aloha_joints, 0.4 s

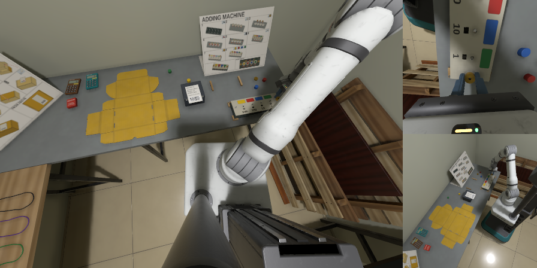R joints 38 35 113 0 33 -150, 443 -299 52, 0 1 -100, 93 37 0, 23. Torso joints 490. Base. Camera -20 149 695, 36 -1 -93, -1 -100 0
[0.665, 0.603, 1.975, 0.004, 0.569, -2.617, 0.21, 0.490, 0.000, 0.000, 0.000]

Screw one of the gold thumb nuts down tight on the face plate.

[0.667, 0.599, 1.981, 0.012, 0.564, -1.795, 0.00, 0.491, 0.000, 0.000, -0.001]
